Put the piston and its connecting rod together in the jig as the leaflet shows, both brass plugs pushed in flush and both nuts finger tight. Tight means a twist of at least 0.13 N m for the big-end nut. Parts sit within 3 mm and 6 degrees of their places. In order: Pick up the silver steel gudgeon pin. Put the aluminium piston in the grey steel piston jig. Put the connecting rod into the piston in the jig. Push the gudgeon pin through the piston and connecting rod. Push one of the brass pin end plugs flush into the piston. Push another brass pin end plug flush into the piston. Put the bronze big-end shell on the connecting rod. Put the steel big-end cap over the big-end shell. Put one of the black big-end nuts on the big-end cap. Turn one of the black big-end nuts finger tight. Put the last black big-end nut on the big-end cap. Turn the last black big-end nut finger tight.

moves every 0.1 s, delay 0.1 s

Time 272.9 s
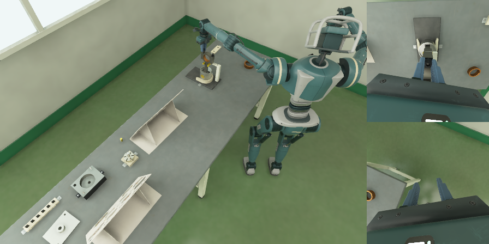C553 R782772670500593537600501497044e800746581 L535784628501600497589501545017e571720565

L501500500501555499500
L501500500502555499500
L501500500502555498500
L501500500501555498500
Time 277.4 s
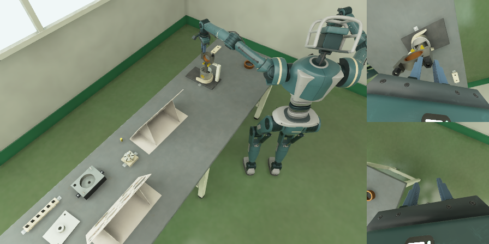C553 R782773670500593537600501497044e800746581 L535784628502600498453503588027e573717566

L500500500499446501500
L500500500499449500485
L500500500499465500500
L500500500499483500500
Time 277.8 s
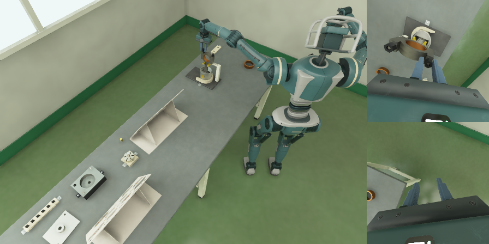C553 R782773670500593537600501497044e800746581 L535784628501600498409502542018e575716568

hold
L501500500500503499500
L501500499500522499500
L501500499501542499500
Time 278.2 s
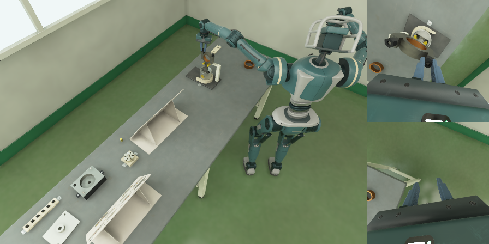C553 R782773670500593537600501497044e800746581 L535784628501600497411502546017e575716568

L501500500501553499500
L500500500501556499500
L500500500500555500500
L500500499500555500500
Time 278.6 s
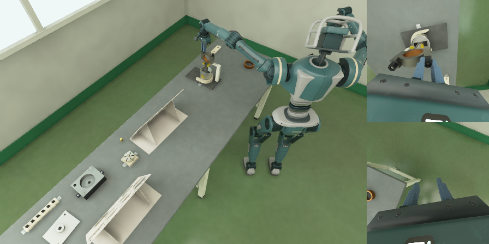C553 R782773670500593537600501497044e800746581 L535784628501600498470503595017e574717566

L500500499501555499500
L500500500501555499500
L500500500501555500500
L500500500501555500500e495506496
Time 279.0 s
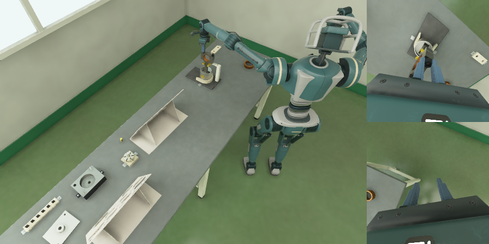C553 R782773670500593537600501497044e800746581 L535784628502600497548502588017e572719565

L501500500501555500500
L500500501501555499500
L500500501501555499500
L501500501502555499500
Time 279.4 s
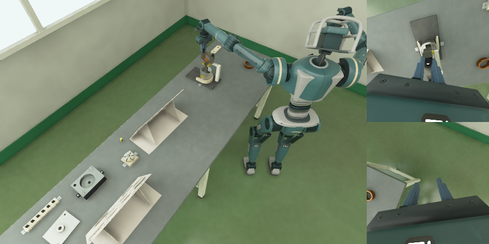C553 R782773670500593537600501497044e800746581 L535784628501600497596500527017e571721565

L501500501502555499500
L501500500501555499500
L501500500501555499500
L501501500501555499500
